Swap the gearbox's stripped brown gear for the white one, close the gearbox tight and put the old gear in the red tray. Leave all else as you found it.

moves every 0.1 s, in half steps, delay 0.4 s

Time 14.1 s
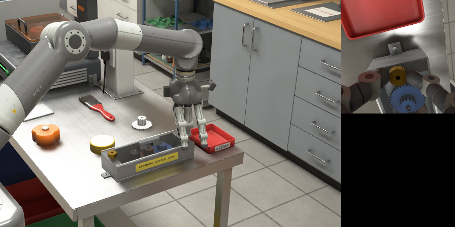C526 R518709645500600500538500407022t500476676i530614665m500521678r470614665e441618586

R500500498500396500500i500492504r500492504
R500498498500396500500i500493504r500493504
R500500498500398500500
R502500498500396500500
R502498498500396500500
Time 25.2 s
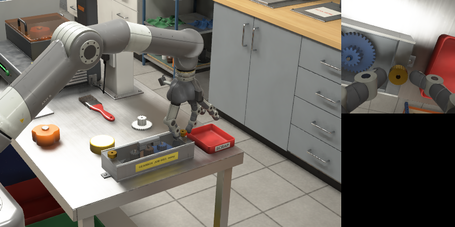C526 R518708645500600500577500564031t500472676i530623659m500526678r470624657e449617577

R500500500500602500500
R500500500500602498500
R500500500500604498500
R500500500500604500500
R500500500500604500500
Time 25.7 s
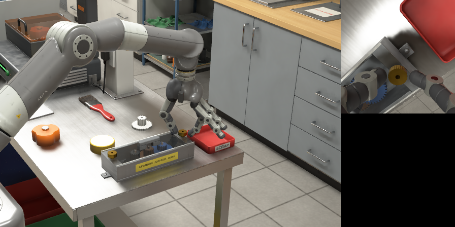C526 R517708645499600500595500470031t500472676i530623659m500526678r470624657e445617582

R500500500500604500500
R498500500500604500500
R500500500500602500500
R500500500500578500500
R500498500500538498500
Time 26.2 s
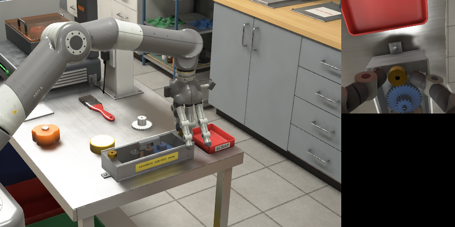C526 R518708645500600500526500404031t500472676i530623659m500526678r470624657e441619586

hold
hold
hold
Rt500505500i500502498m500495500
hold
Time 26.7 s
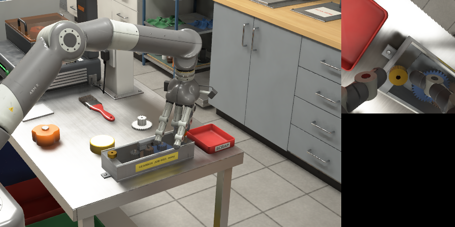C526 R517708645500600500461500408031t500472676i530623659m500526678r470624657e437620590

R500500498500498500500t500505500m500495500
Rt500502500m500499500
R500500500500494500500t500503499i500502498m500495498r500499501
R500500500500484500500t500506498i500499501m500490497r500494505
R500500500500450500500t500509497i500494505m500487495r500493506
R500500500500414500500i500492507r500492506
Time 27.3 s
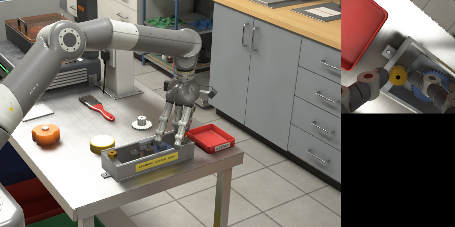C526 R517708645500600500462500408024t500475676i530622659m500523678r470624657e437620590

R500500500500398500500t500509497i500491507m500487496r500492506
R500500500500396500500i500492506r500492506
R500500500500396502500r500492505
R500500500500396502500i500497502r500492505
R500500500500396500500r500492505
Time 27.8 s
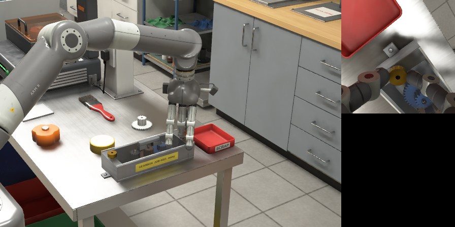C526 R517708645500600500499500400022t500476676i530617663m500521678r470618662e439619588

R500500498500396500500r500492505
R500500500500396500500i500499500r500492505
R500500500500396500500i500499501r500491504
R500500498500396500500i500498501
R500500498500396500500i500496502r500495502
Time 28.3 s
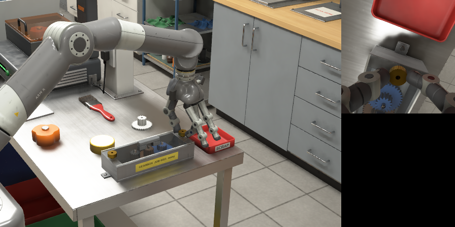C526 R517708645500600500578500437022t500476676i530609670m500521678r470607669e443618583

R500500498500398500500i500498501
R500500500500398500500i500497502
R500500500500396500500i500496502
R500500498498396500500i500497502
R500500500498396500500
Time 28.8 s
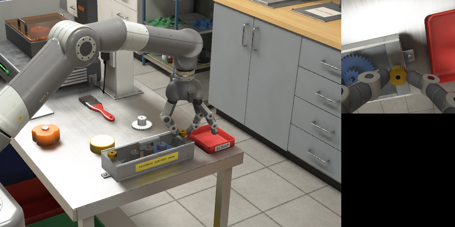C526 R517708645500600500591500541022t500476676i530605672m500521678r470595676e447617579

R500500500500396502500i500499500
R500500498500396502500i500500499
R500500500500398500500
R500500500500400500500i500497501m500487495
R500500500500400500500i500494503
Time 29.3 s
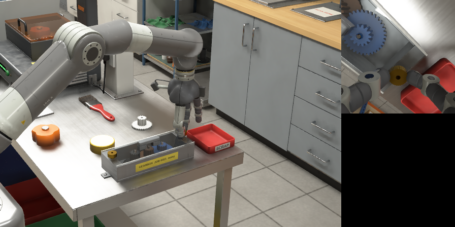C526 R517708645500600500515500599022t500476676i530602674m500521678r470594676e451617575

R502500500500400500500
R500500500500402500500
R500500498500402500500
R500498498500424500500
R500496500500464500500
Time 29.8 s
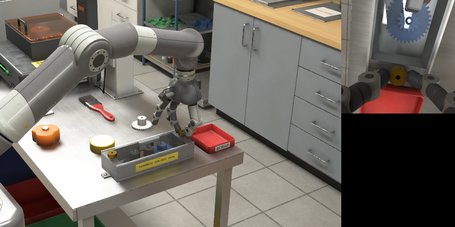C526 R517708645500600500433500575021t500476676i530600674m500521678r470594676e455618571

R500494500
R500496500
hold
hold
R498488500
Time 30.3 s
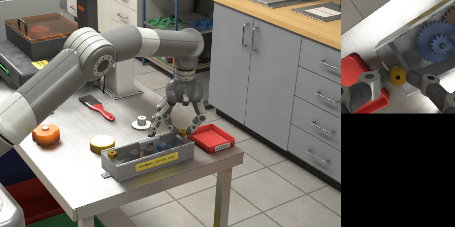C526 R517708645500600500400500503021t500476676i530595676m500521678r470594676e458619569

R494478503
R477480511500502500500
R457490524500504500500
R432500537500510498500
R411510546500516500500
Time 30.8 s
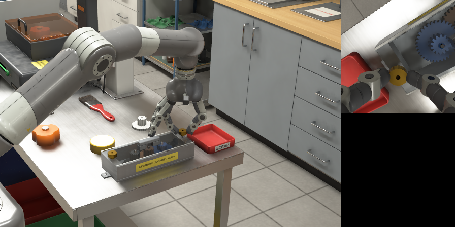C526 R517707645500600500400500502021t500476676i530595676m500521678r470594676e457619569

R400514552500518500500e470484518
R396518554500518500500
R394520555500518500500
R394518555500518500500
R395518557500518500500
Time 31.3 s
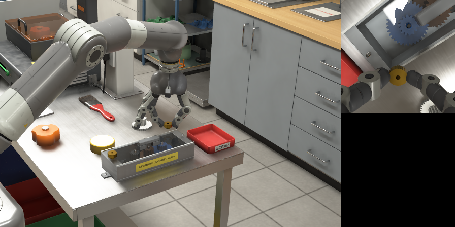C526 R503705653500600500400500509021t500476676i530595676m500521678r470594676e451614571

R396520554500518502500
R400526552500516502500
R409530547500516500500
R432534535502512500500
R459536522502506500500
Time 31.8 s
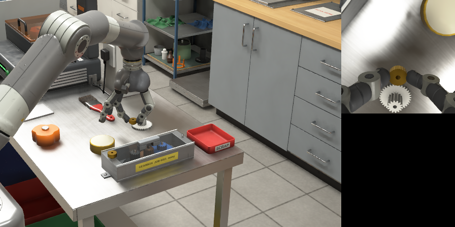C526 R474710668501600500404501527021t500476676i530595676m500521678r470594676e441612580

R483530508
R496524503
R500516500500500502500
R500512500
hold
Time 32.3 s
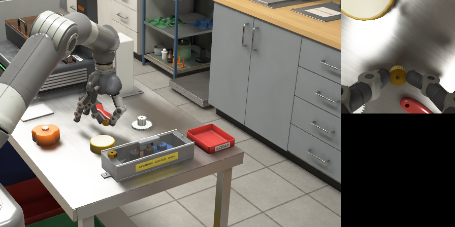C526 R453719679501600500408501539021t500476676i530595676m500521678r470594676e434615589

hold
hold
R502500500
hold
hold
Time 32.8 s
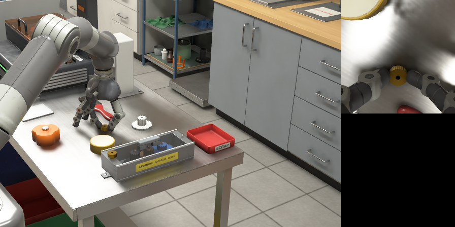C526 R452723680500600500408500539021t500476676i530595676m500521678r470594676e434617590

Rt500504499m500494498
Rt500501500m500499500
Rt500498500m500501500
R500498500t500497500m500502500
R500484500t500496500m500503500
R499470496500502500500m500503500
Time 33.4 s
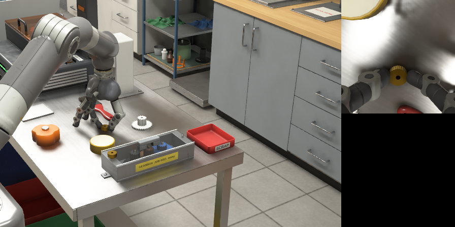C526 R452723680500600500408500539022t500476676i530595676m500521678r470594676e434617590

R503462479500510500500i500505497r500506497
R507462459500522500500i500517491m500502500r500516491
R513464430500546500500t500499500i500520488r500517491
R517468405500566500500i500516490r500516490
R520472390500576500500i500512491r500513491
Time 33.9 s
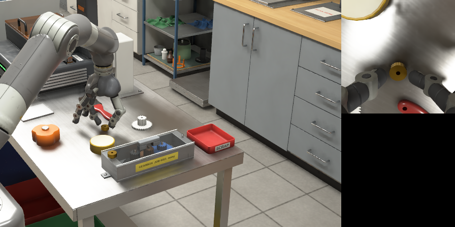C526 R452720679500600500408500540029t500472676i530595676m500525678r470594676e434616589

R521474384498580500500i500510492r500512491
R521476384498582502500i500508493r500509493
R523476384498582502500r500506495
R523476384498582500500
R521478386498580500500
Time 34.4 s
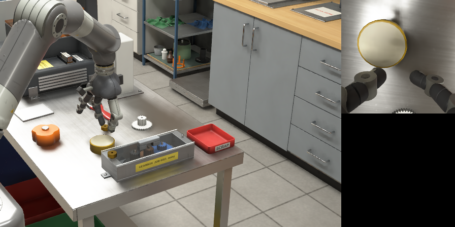C526 R457710656500600501443500582032t500471676i530618663m500527678r470616663e430599573

R518484395498572500500
R516490407498560500500
R511500434498540502500
R507510461498518502500
R506520481498506500500
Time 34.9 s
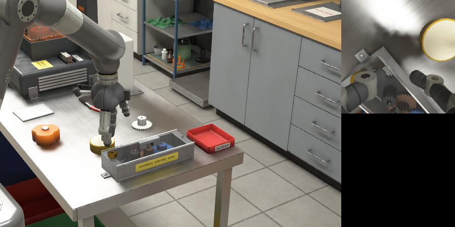C526 R462704624500600501518499598032t500471676i530624657m500527678r470624657e419584553

R501526494
R500524500
R500516502
hold
R500502500
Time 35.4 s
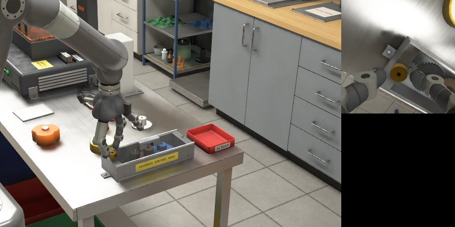C526 R465706611500600501543500590032t500471676i530624657m500527678r470624657e415581545

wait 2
R500500500t500505500m500496500
R500498500m500490500
R500498500500498500500t500505500m500495500
Rt500505500m500501500
R500500498500498500500t500505500
R500500500500494500500t500503499i500499501m500492498r500500501
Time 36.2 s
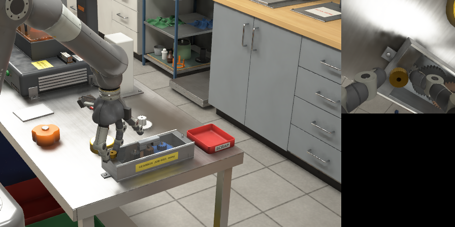C526 R465709611500600500542500591031t500472676i530624657m500526678r470624657e416582547

R500498500500476500500t500507497i500494505m500481494r500495505
R500500500500454500500t500513494i500493506m500473490r500493506
R502500500500428500500t500514494i500492506r500491508
R502498500500408500500t500515494i500492506m500476490r500491507
R504498499500400500500i500492506r500492506
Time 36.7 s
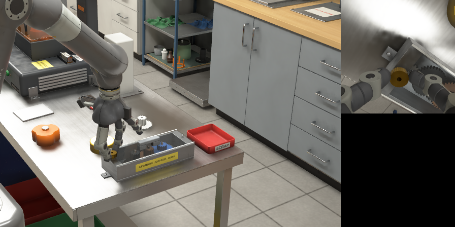C526 R465709610500600500540500592024t500477676i530624657m500524678r470625657e416582547

R504498501500398498500i500492505r500492506
R504498501500398498500i500492505r500493505
R503498504500398500500i500492505m500477491
R503498504500398500500i500492505r500499501
R503498506500396500500i500492505
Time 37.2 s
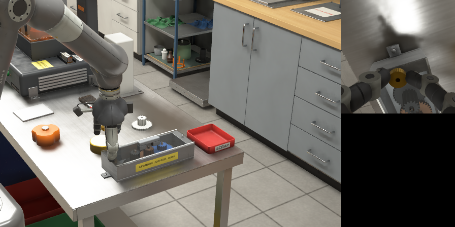C526 R464709610499600500470500595020t500477676i530613666m500520678r470613666e418582545

R503498506500398500500i500492504
R501498506502398500500
R501496506502398500500
R499496506500404500500i500497501
R499498506500442500500
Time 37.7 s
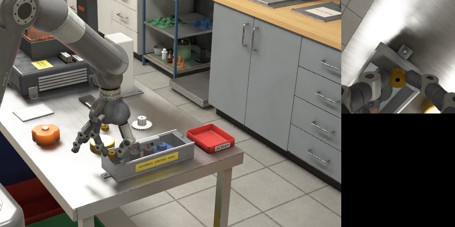C526 R465709610500600500404500528020t500477676i530602673m500520678r470607671e421582543

R497498506502480500500
hold
hold
R500500500500500500500
hold
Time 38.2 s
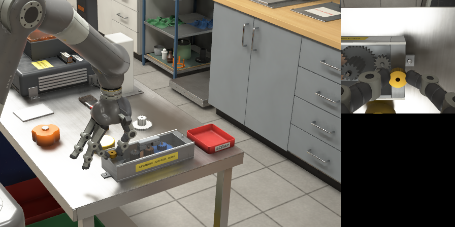C526 R466709610500600499415499448020t500477676i530595676m500520678r470607671e424583541

R498500502
hold
R500500500500500500500
hold
hold
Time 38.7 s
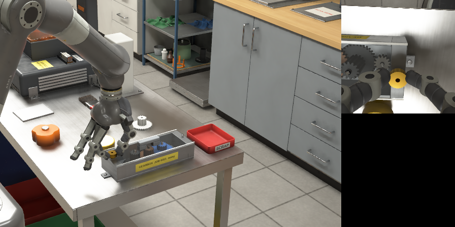C526 R466709610500600500416500446020t500477676i530594676m500520678r470607671e424583541

hold
Rm500479491r500501499
R497498504t500507498m500489497r500501500
R495496507500502500500t500499500m500500501
R497496506500504500500t500498500m500501500r500501499
Rt500497499m500502499
R499500504502506498500t500497500m500503499r500499501
R498500500502516498500t500496500i500510495m500504499r500506496
R500500498500548500500t500497500i500520489m500504499r500512491
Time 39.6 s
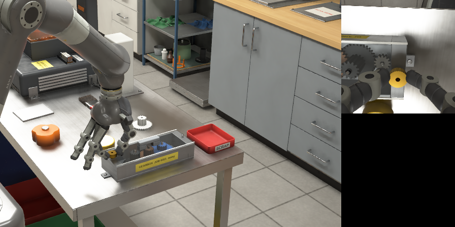C526 R466709610500600500416499446021t500477676i530594676m500520678r470606672e424583541

R502500500500582502500i500520489m500503500r500512491
R500500502500596500500t500499500i500519488m500501500
R500500500500600500500i500512491
R500500498500600500500i500508493r500505496
R500500498500598500500r500505495
